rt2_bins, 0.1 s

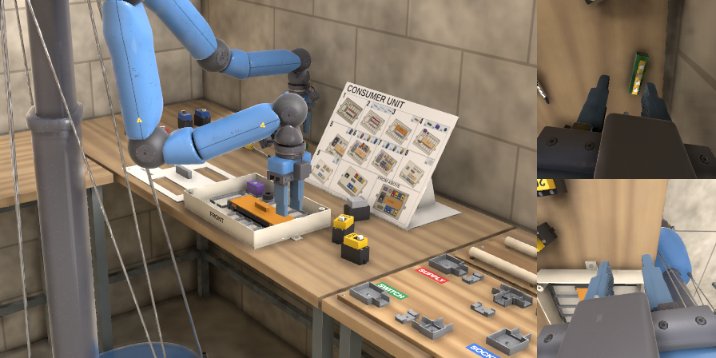R 415 -274 124, 0 0 -100, -75 -67 0, 37. L 540 508 56, 0 1 -100, 97 25 0, 42. Base. Camera 196 -2025 850, 9 93 -35, 100 -10 0

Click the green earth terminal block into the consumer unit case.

0 128 128 128 128 128 128 154 131 129 121 126 128 130 142 128 128 128
